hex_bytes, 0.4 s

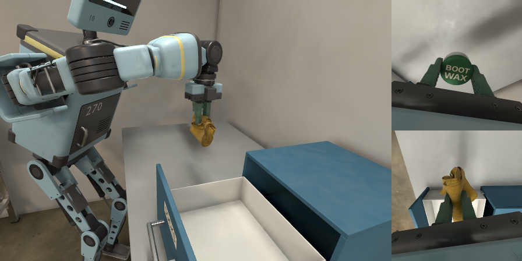R 31 216 637, -1 100 -1, 85 1 53, 17. L 26 246 923, 0 100 1, 47 -1 89, 54. Base. Camera 500, 2 37 93, 100 -5 0

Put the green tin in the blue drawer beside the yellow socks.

800800800800800800EB58008008008008008009939426F2765
